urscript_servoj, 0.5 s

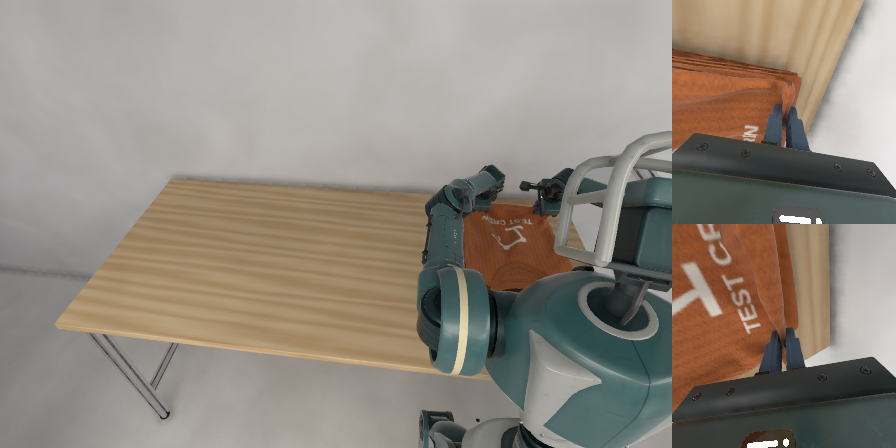R joints 88 16 -105 51 -101 55 -49, 706 -149 917, 47 0 -88, 88 2 47, 7. L joints 92 -2 -122 38 -83 51 134, 705 53 915, 47 0 -88, 88 0 47, 7. Torso joints 401. Base. Camera -356 341 1751, 73 13 -67, 15 -99 -4
servoj([1.5431, 0.2815, -1.8270, 0.8876, -1.7545, 0.9581, -0.8597]) # right
rq_move(238) # right
servoj([1.6106, -0.0287, -2.1261, 0.6621, -1.4467, 0.8933, 2.3445]) # left
rq_move(238) # left
set_torso([0.401])
set_base([0.000, 0.000, 0.0000])

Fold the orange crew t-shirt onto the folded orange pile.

servoj([1.5079, 0.2710, -1.8712, 0.8816, -1.8961, 0.8069, -0.7405]) # right
rq_move(245) # right
servoj([1.5766, -0.0478, -2.1990, 0.6545, -1.5629, 0.7426, 2.4730]) # left
rq_move(244) # left
